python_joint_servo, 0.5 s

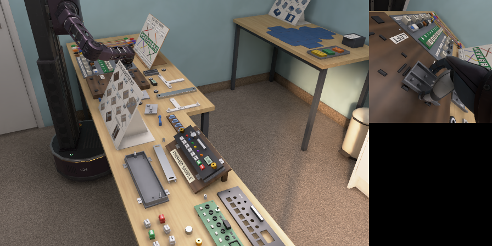R joints 47 56 -78 105 98 -56 -71, 356 -141 818, 0 0 -100, -26 97 0, 54, tips 12 5 104, 20 72 105, 6 72 105, -8 34 49, -17 32 45. Torso joints 702. Base. Camera 476 -2080 1707, 11 83 -55, 99 -13 0
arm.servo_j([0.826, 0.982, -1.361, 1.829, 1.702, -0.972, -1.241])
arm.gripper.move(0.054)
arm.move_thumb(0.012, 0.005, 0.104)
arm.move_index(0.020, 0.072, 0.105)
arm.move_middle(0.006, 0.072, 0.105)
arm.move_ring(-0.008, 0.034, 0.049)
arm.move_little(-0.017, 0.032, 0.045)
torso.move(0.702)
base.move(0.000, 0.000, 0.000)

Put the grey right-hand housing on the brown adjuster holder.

arm.servo_j([0.804, 0.968, -1.365, 1.797, 1.697, -0.957, -1.267])
arm.gripper.move(0.039)
arm.move_thumb(0.014, 0.034, 0.100)
arm.move_index(0.019, 0.056, 0.104)
arm.move_middle(0.005, 0.059, 0.103)
